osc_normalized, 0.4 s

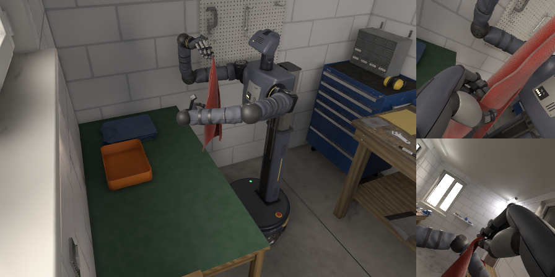R 391 2 820, -19 80 -57, -8 57 82, 0, tips 15 42 124, 22 52 126, 4 44 124, -13 47 122, -27 49 109. L 431 49 552, -92 -9 -37, -10 100 0, 30, tips 15 -24 125, 21 -69 125, 4 -70 126, -12 -70 122, -27 -72 109. Base. Camera 1007 1296 1333, -35 -74 -58, -91 42 1

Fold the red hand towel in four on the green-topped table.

[0.000, 0.000, 0.000, 0.000, 0.000, 0.000, 1.00, 0.000, 0.000, 0.000, 0.000, 0.000, 0.000, 0.000, 0.000, 0.000, 0.000, 0.000, 0.000, 0.000, 0.000, 0.000, 0.000, 0.000, 0.000, 0.000, 0.000, 0.000, 0.38, 0.000, 0.000, 0.000, 0.000, 0.000, 0.000, 0.000, 0.000, 0.000, 0.000, 0.000, 0.000, 0.000, 0.000, 0.000, 0.000, 0.000, 0.000]
